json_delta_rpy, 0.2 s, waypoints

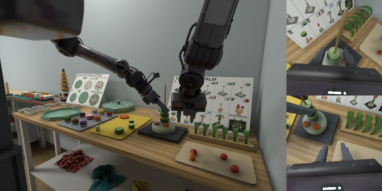R 330 -401 902, 56 13 -82, 23 -97 0, 36. L 459 -286 900, 36 -61 -70, -87 -50 0, 51. Base. Camera -249 -471 1095, 91 38 -18, 39 -92 0

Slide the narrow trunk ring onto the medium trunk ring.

{"right": {"position": {"x": -0.2, "y": 0.0, "z": 0.0}}, "left": {"position": {"x": -4.0, "y": 6.3, "z": 2.9}, "rotation": {"roll": 0.0, "pitch": -0.1, "yaw": 0.0}}, "base": {"forward": 0.1, "left": 0.0, "turn_left": 0.0}}
